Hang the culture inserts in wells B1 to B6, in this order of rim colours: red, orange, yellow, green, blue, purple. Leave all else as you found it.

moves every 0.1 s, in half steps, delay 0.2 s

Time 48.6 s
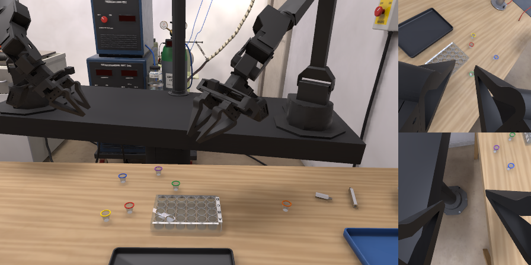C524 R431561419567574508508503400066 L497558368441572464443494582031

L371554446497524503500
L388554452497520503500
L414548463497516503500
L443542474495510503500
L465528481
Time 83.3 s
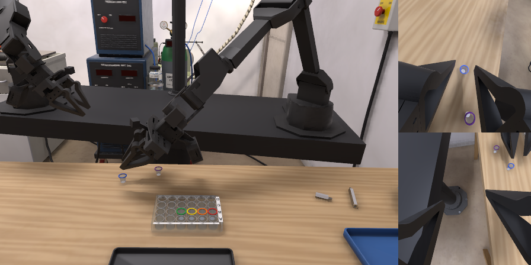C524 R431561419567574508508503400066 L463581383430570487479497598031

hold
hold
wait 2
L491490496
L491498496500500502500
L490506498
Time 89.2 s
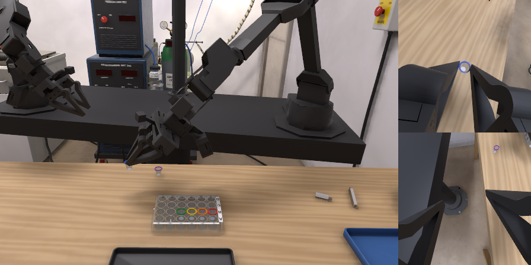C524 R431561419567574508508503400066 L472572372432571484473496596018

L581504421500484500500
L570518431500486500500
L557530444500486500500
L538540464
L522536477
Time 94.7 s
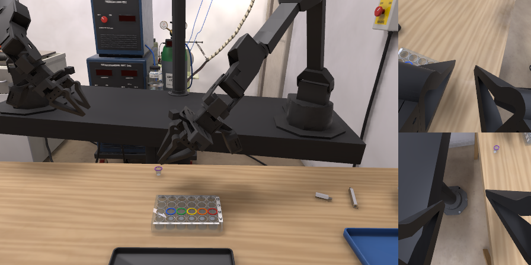C524 R431561419567574508508503400066 L483575384433573486476497597031

L492526523
L498522510
hold
hold
hold
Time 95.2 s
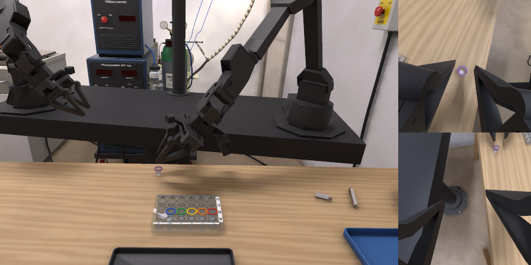C524 R431561419567574508508503400066 L481581392433573487479498598031

hold
hold
L498506500
L498512500
L500520498
L500522498500498498500
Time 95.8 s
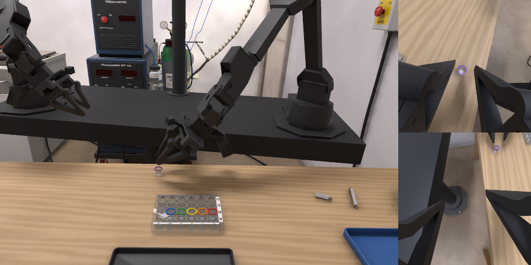C524 R431561419567574508508503400066 L481583392433573487479497598031

L500522498
L500516498
L499510498
L498504500
hold
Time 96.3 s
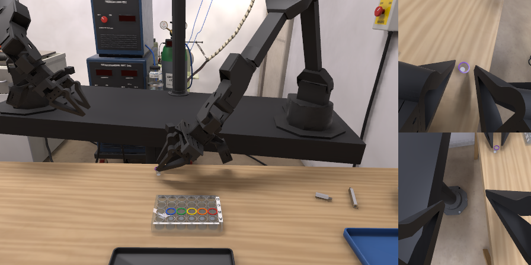C524 R431561419567574508508503400066 L482587392434574487478497598031

hold
hold
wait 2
L498498500500500500486
hold
hold
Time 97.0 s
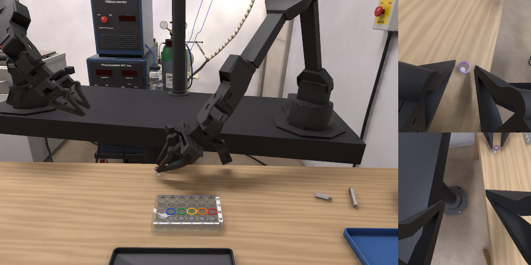C524 R431561419567574508508503400066 L482587392433573487478497597030

L498498500498500501497
hold
L498498500500500502496
L498498500500500500508
hold
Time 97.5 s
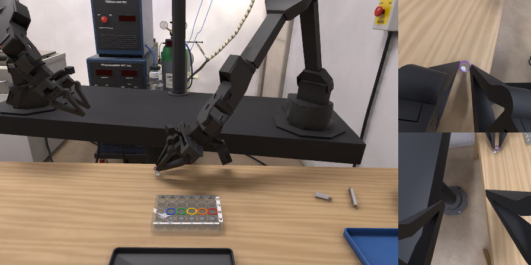C524 R431561419567574508508503400066 L482587392433573487478498598018

hold
L498496500
hold
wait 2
L490458489497500505500
L485420478493500511500
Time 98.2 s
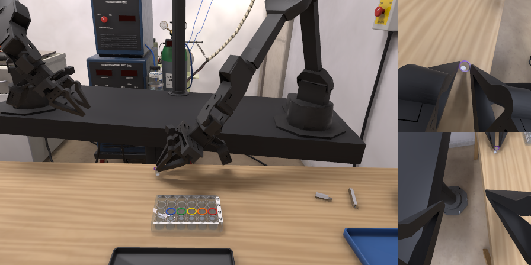C524 R431561419567574508508503400066 L482587392433573487478497597018

L487382462491498512500
L490354438490494514500
L501368403491490512500
L516402376494486507500
L524434351495484505500
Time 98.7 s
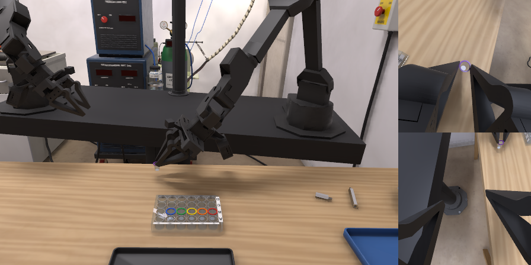C524 R431561419567574508508503400066 L482579388433573486475496597018

L528456340495482503500
L526494350498484501500
L521518369498486501500
L511530404498488501500
L503534435
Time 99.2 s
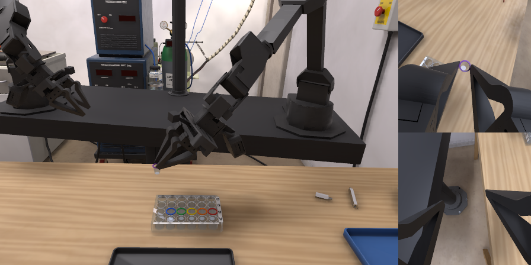C524 R431561419567574508508503400066 L486571362434572478465496594018

L497522462495494503500
L495506478495496503500
L496494485
hold
hold
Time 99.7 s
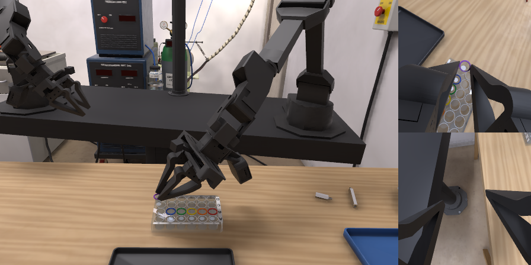C524 R431561419567574508508503400066 L488578353435572475461497592018

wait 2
L497492489498500501500
L498500489
L498510489500500500500
L498514491502498499500
L498512491
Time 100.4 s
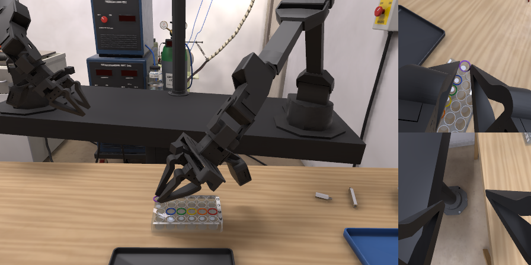C524 R431561419567574508508503400066 L488579352435572475461496592018

L496508491
L496502491
L496496491498500501500
hold
hold
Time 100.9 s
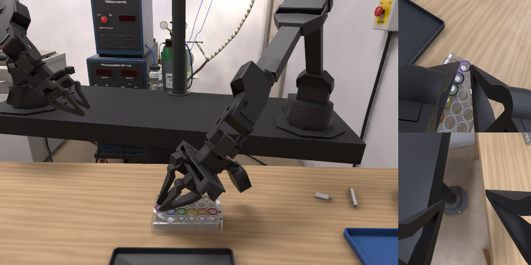C524 R431561419567574508508503400066 L488584353437574477461495592018

hold
hold
hold
L497486489497500503513
hold
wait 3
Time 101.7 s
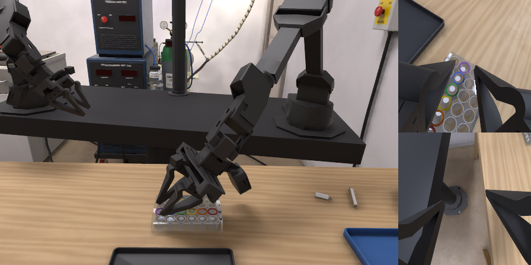C524 R431561419567574508508503400066 L488584352437574477461495592031

hold
L497452495495500505519
L502418500494500507500
L512380511491498510500
L523344522488498516500
L541336537483496521500
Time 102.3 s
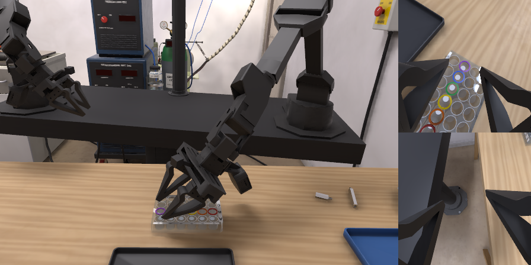C524 R431561419567574508508503400066 L489582353437574478461494592050

L552354548482494522500
L552384548483492521500
L544410538486492517500
L530432522
hold
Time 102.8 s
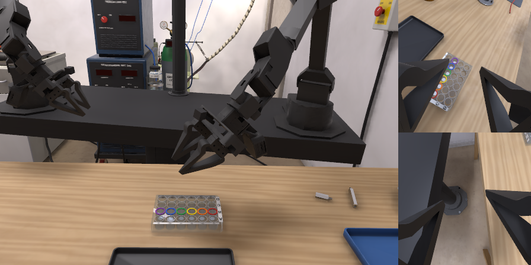C524 R431561419567574508508503400066 L497564362431566472459496591050

hold
hold
hold
hold
hold
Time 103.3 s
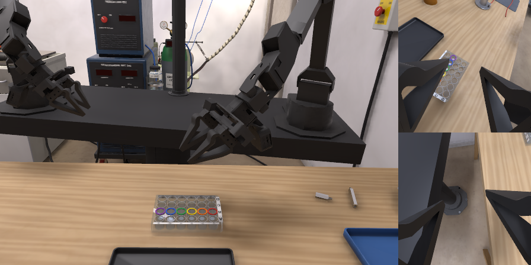C524 R431561419567574508508503400066 L499563364430565471458496591050

hold
hold
hold
hold
hold
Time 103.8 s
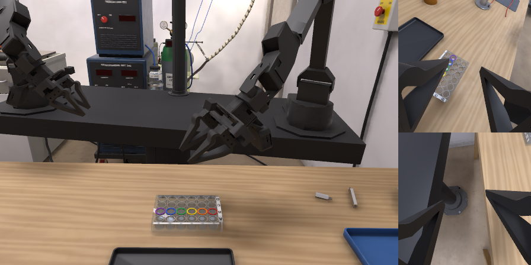C524 R431561419567574508508503400066 L499563364430565471458496591050

done
